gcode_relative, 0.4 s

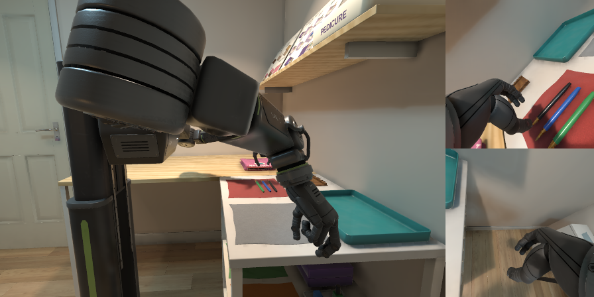R 421 -316 92, -15 15 -98, 67 -71 -21, 33, tips 13 17 104, 20 62 105, 6 62 105, -8 33 55, -18 33 50. L 480 304 101, 17 -3 -99, -97 18 -17, 32, tips 13 -17 105, 20 -62 105, 5 -62 105, -8 -34 55, -18 -33 50. Base. Camera 249 -677 328, 4 99 -15, 100 -4 -2

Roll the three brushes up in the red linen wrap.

T1 G91 G1 X21.5 Y90.1 Z-5.2 A-1.9 B-1.7 C13.7 S32.8
T2 G91 G1 X37.4 Y27.8 Z-39.1 A2.1 B7.1 C-4.0 S31.9
